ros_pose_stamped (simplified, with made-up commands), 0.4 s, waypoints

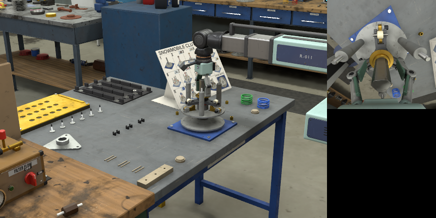R 680 0 162, 0 0 -100, 86 -50 0, 73. Base. Camera -333 1516 795, 59 -72 -36, -78 -62 -2
pose: {position: {x: 0.6801, y: -0.0004, z: 0.1617}, orientation: {x: -0.867, y: -0.499, z: -0.001, w: 0.000}}
gripper: {position: 0.0732}
base: {forward: 0.0000, left: 0.0000, turn_left: 0.000}

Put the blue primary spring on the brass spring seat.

pose: {position: {x: 0.6742, y: -0.0212, z: 0.1948}, orientation: {x: -0.867, y: -0.499, z: -0.001, w: 0.000}}
base: {forward: 0.0000, left: 0.0002, turn_left: 0.000}
